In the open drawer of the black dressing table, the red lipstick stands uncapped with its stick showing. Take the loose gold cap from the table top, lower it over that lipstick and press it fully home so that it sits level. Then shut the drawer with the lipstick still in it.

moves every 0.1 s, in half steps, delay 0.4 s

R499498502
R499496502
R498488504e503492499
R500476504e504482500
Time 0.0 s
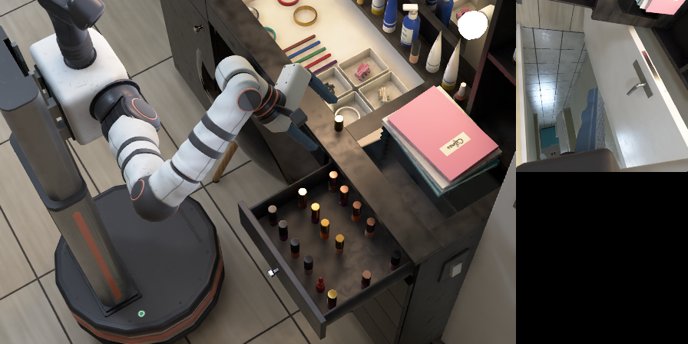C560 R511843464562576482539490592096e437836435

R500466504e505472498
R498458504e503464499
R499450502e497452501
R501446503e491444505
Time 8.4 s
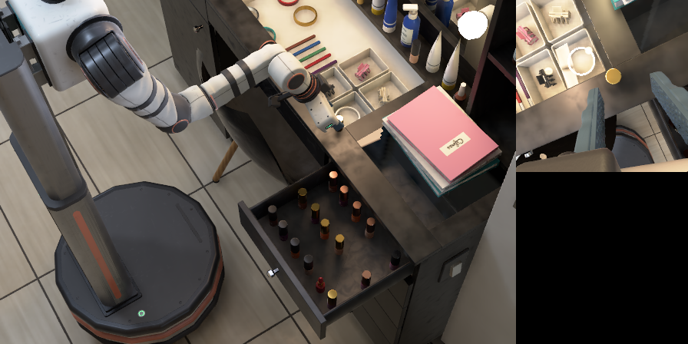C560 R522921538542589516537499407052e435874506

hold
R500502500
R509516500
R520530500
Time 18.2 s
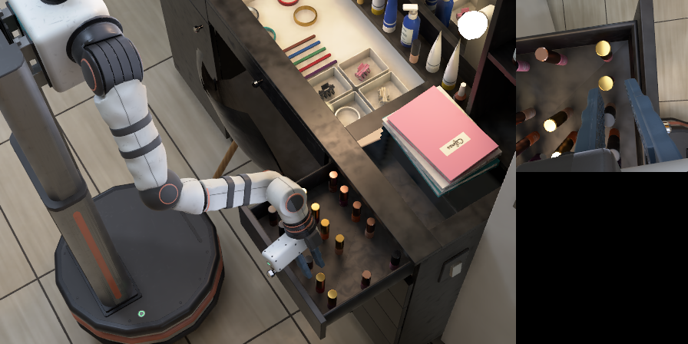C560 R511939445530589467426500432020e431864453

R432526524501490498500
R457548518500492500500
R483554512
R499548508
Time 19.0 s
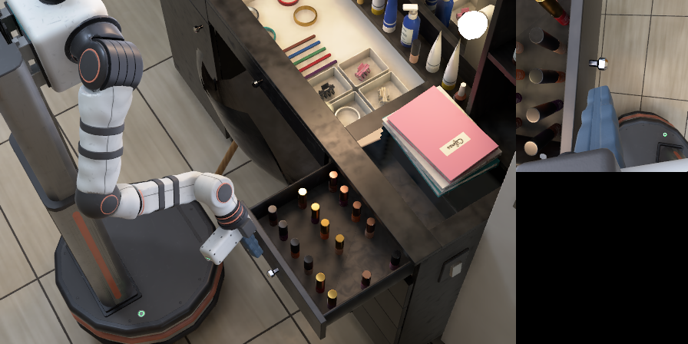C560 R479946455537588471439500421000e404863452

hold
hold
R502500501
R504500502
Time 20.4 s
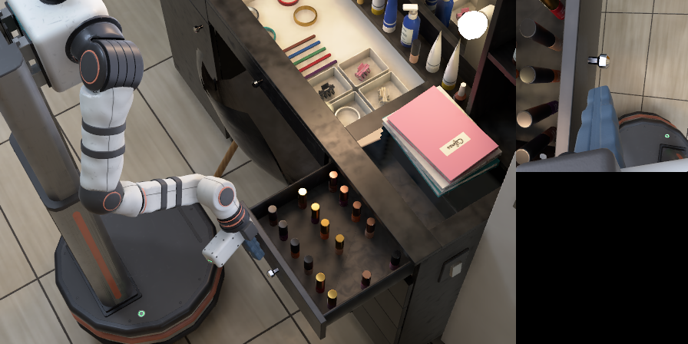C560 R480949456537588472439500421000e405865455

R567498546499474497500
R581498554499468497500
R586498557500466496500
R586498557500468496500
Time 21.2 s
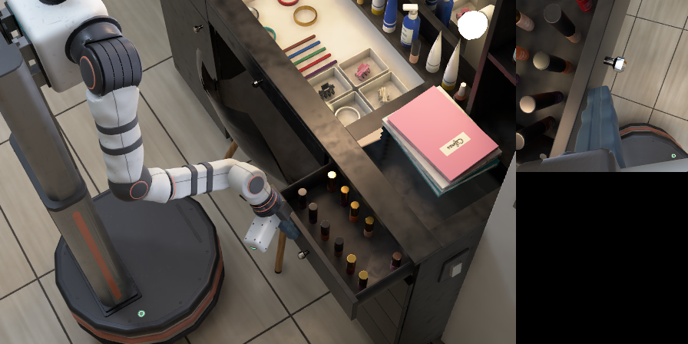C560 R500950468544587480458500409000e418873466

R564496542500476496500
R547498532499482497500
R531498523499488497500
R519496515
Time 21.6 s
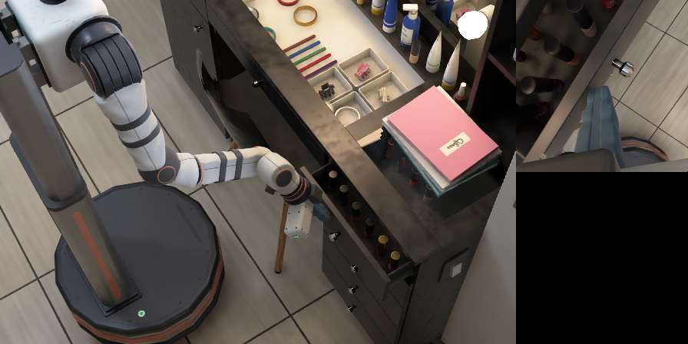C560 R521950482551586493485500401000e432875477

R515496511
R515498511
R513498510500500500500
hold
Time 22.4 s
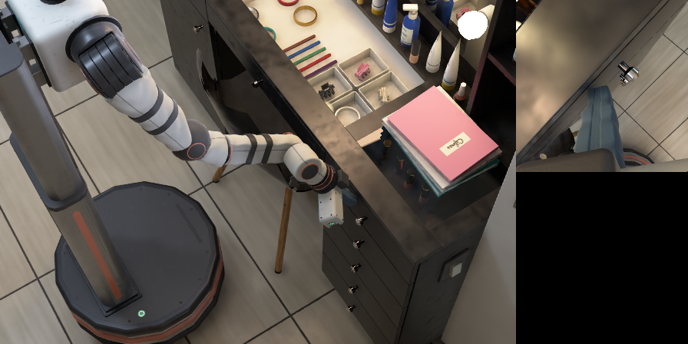C560 R535950490553585500500500400000e447871488

R442460472500500500540
R443446476500500500540
R450438484500500500540
R462448492500500500540
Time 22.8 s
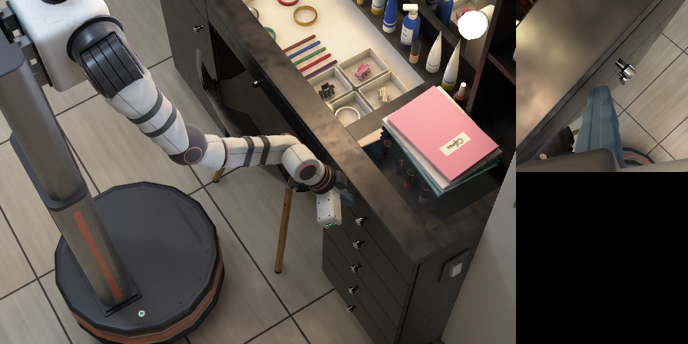C560 R533949489553585500501500400000e443873484

R474464495502498501532
R486482496
hold
hold
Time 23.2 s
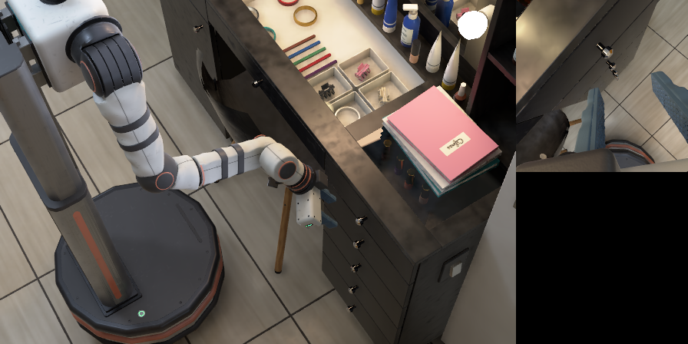C560 R521937484553585499500499400064e429873468

hold
hold
R497498501
hold
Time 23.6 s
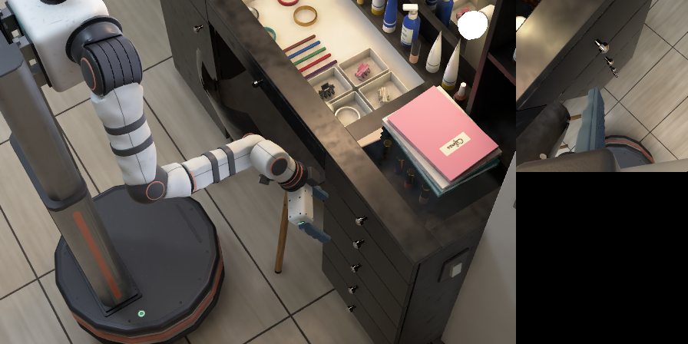C560 R518933483553585501501500400096e426871462

hold
hold
hold
hold
hold
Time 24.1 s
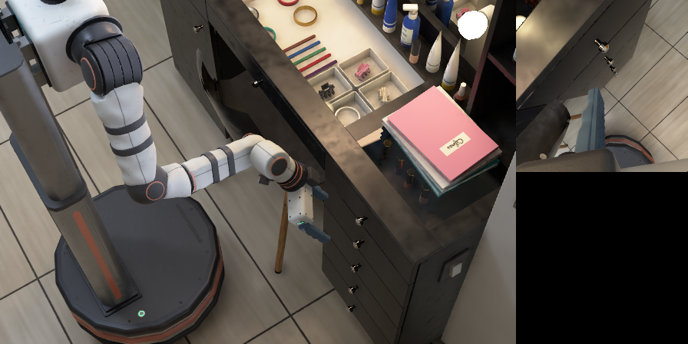C560 R518932483553585501501500400096e426871462

hold
hold
hold
hold
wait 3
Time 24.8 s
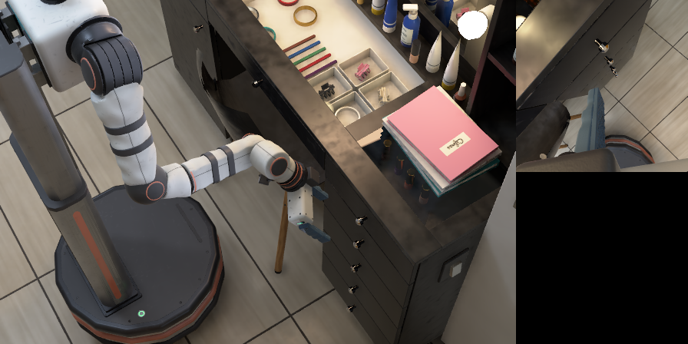C560 R518932483553585501501500400096e426871462

hold
hold
hold
hold
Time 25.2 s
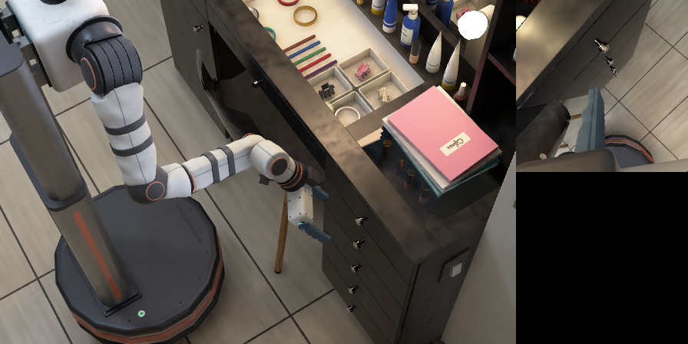C560 R518932483553585501501500400096e426871462

done
